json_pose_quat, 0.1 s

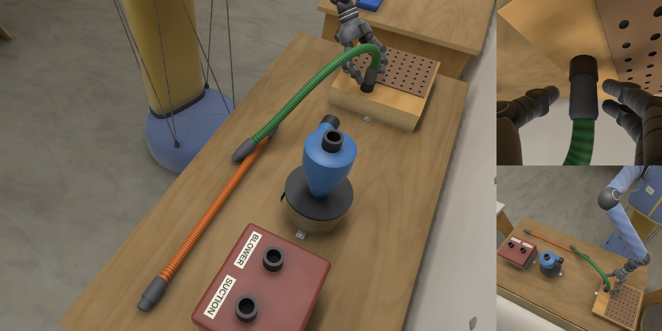R 832 176 136, 69 -8 -72, 15 99 3, 58, tips 0 -38 176, 15 40 178, -15 44 178. Base. Camera 1300 -775 904, -45 42 -79, 67 74 1
{"arm": {"position": [0.832, 0.176, 0.136], "rotation": [0.372, 0.074, 0.925, -0.015], "gripper": 0.058, "thumb": [0.000, -0.038, 0.176], "index": [0.015, 0.040, 0.178], "middle": [-0.015, 0.044, 0.178]}, "base": [0.000, 0.000, 0.000]}

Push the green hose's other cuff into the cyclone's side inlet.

{"arm": {"gripper": 0.077, "thumb": [0.000, -0.049, 0.176], "index": [0.015, 0.049, 0.178], "middle": [-0.015, 0.050, 0.178]}}
